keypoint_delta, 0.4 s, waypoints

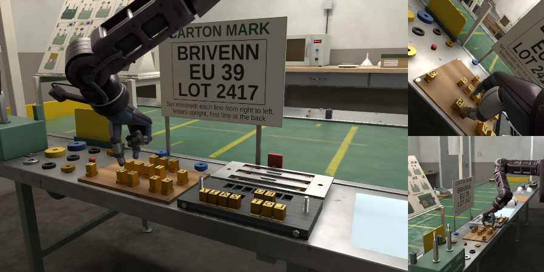R -147 188 598, 2 100 -2, 40 1 92, 18, tips 13 18 105, 13 61 105, 5 36 62, -9 34 55, -18 33 50. Base. Camera 242, 0 24 97, 100 1 0

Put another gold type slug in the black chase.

R420505535500500497501500507t500500500i500500500m500500500r500500500l500500500 B500500500
